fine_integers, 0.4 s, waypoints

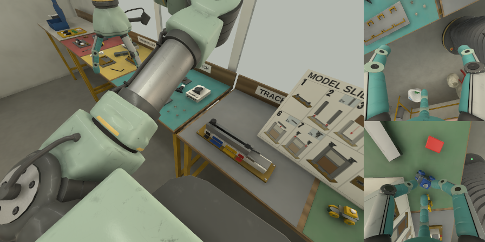R 434 -364 877, 0 0 -100, -71 71 0, 33, tips 0 -25 146, 21 12 147, -21 12 147. L 340 469 1103, 0 0 -100, 0 -100 0, 142, tips 0 82 147, 71 -41 147, -71 -41 147. Base. Camera 89 47 1326, 54 41 -73, 61 -80 0
43400,-36449,87741,11999,-29018,20,3335,0,-2472,14643,2146,1239,14650,-2143,1192,14658,33956,46924,110251,31411,-4,-24,14210,0,8201,14657,7111,-4103,14652,-7109,-4104,14653,0,0,0

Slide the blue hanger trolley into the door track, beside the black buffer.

43291,-36477,85736,11997,-29018,15,3352,0,-2393,14641,2152,1252,14645,-2158,1189,14654,33961,46908,110255,31408,-2,-21,14210,0,8201,14657,7111,-4103,14652,-7110,-4105,14652,-4,15,4
